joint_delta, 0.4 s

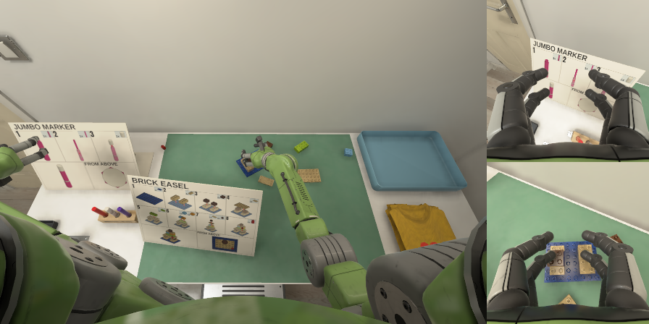R joints -11 -18 52 44 36 -40 65, 600 -33 83, 64 38 -67, 50 -86 0, 42, tips 18 -29 147, 18 29 147, -18 29 147, -18 -29 147. L joints 65 -27 88 49 62 -83 68, 436 621 356, 77 28 -57, 34 -94 0, 62, tips 18 39 147, 18 -39 147, -18 -39 147, -18 39 147. Torso joints 805. Base. Head 0 60. Camera 99 2 873, 50 0 -87, 0 -100 0

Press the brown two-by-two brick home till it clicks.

R506523467485516523465500t500500499i500500500m500500500r500500500 L500500500500500500500501t500500500i500500500m500500500r500500500 B500500500
